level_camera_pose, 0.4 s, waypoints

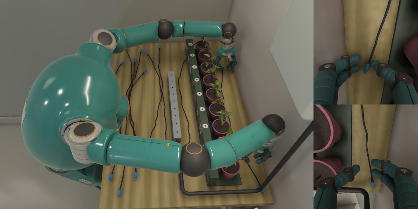R 366 934 467, 1 100 0, 99 -1 16, 22, tips 0 -20 145, 12 19 146, -12 19 146. L 354 972 1015, 13 99 1, -99 13 -4, 21, tips 0 19 146, 12 -19 146, -12 -19 146. Base. Camera 1009, 0 78 62, 100 1 0
R591734367501600500599499516022t500500500i500500500m500500500 L588743504513599501401513496021t500500500i500500500m500500500 B500500500

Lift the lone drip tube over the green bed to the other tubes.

L588735494505600501400506496022t500501499
